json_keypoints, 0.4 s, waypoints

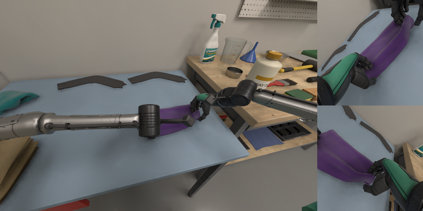R 508 -301 833, 2 8 -100, 99 13 3, 41, tips 15 19 125, 21 75 125, 4 75 126, -12 76 122, -27 78 109. L 465 -89 820, 2 -1 -100, -98 18 -2, 30, tips 15 -24 124, 21 -69 125, 4 -69 125, -13 -70 122, -28 -72 109. Base. Head -14 30. Camera 183 -22 1222, 71 -21 -67, -23 -97 5
{"right": {"points": [505.8, -310.1, 953.1, 477.7, -304.7, 832.6, 538.4, -296.6, 834.4], "thumb": [15.2, 18.7, 124.5], "index": [20.9, 75.1, 125.1], "middle": [3.8, 74.9, 125.7], "ring": [-12.3, 76.1, 121.6], "little": [-27.4, 77.7, 109.3]}, "left": {"points": [461.9, -87.9, 939.6, 440.2, -84.3, 819.0, 489.3, -93.0, 820.2], "thumb": [15.2, -24.3, 124.4], "index": [21.0, -69.1, 125.3], "middle": [3.9, -69.3, 125.0], "ring": [-12.6, -70.1, 121.7], "little": [-27.8, -71.7, 109.4]}, "base": [0.0, 0.0, 0.000], "head": [-0.243, 0.523]}

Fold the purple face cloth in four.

{"right": {"points": [505.8, -310.1, 953.1, 477.5, -304.7, 832.5, 538.6, -296.5, 834.4], "thumb": [15.4, 18.4, 124.6], "index": [20.9, 75.3, 125.1], "middle": [3.8, 74.9, 125.8], "ring": [-12.3, 75.9, 121.6], "little": [-27.4, 77.6, 109.3]}, "left": {"points": [461.6, -87.9, 935.3, 440.2, -84.3, 814.7, 488.9, -93.1, 816.0], "thumb": [15.2, -24.4, 125.0], "index": [21.3, -69.2, 125.0], "middle": [3.9, -69.9, 125.0], "ring": [-12.6, -70.0, 121.7], "little": [-27.8, -71.5, 109.4]}, "base": [0.0, 0.1, 0.000]}
